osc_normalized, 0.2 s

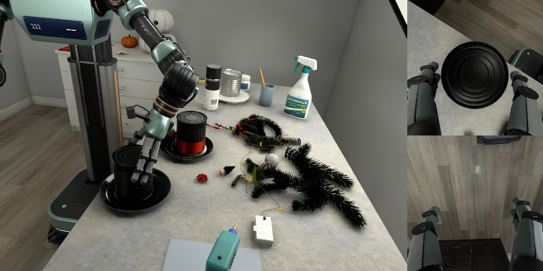R 544 -237 -7, 0 0 -100, 0 100 0, 126, tips 0 -75 146, 12 74 147, -12 74 147. L 555 447 102, 25 -43 -86, -86 -50 0, 126, tips 0 75 146, 12 -74 147, -12 -74 147. Camera 1108 673 505, -87 -9 -48, -13 99 7

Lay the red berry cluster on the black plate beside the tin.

[0.000, 0.000, 0.000, 0.000, 0.000, 0.000, -1.00, 0.000, 0.000, 0.000, 0.000, 0.000, 0.000, 0.000, 0.000, 0.000, -0.014, 0.024, 0.142, 0.017, 0.007, -0.028, -0.94, 0.000, -0.052, 0.001, 0.000, 0.053, 0.000, 0.000, 0.053, 0.000]
